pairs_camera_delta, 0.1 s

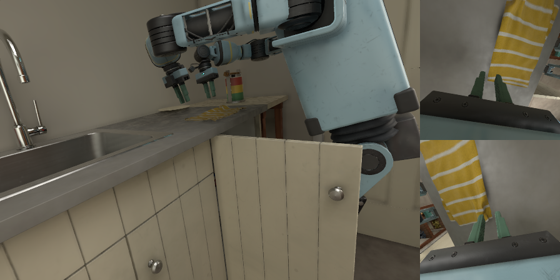R 6 -227 1102, 22 97 5, -76 14 63, 24. L -110 -175 952, 36 90 25, 76 -13 -63, 22. Base. Camera 1064, -12 -96 -26

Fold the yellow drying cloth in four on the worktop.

R: position x=-2 y=+0 z=-3 rotation rx=-0.5 ry=-4.8 rz=+0.2 grip=+2 | L: position x=+12 y=+0 z=-5 rotation rx=+0.2 ry=-4.8 rz=-0.1 grip=+4 | base forward=+0 left=+0 turn_left=+0.0
